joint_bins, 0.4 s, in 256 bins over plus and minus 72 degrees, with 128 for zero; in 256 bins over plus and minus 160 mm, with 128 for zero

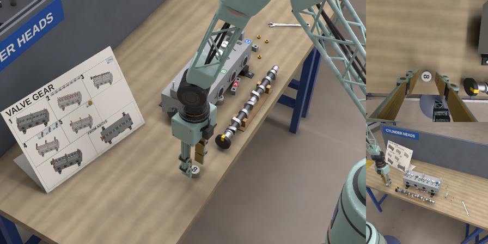R joints -16 33 129 0 19 23, 587 164 51, 0 0 -100, -11 -99 0, 55. Torso joints 120. Camera 59 1106 1438, 35 -58 -74, -86 -51 0

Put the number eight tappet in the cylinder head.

128 130 128 128 127 128 22 128
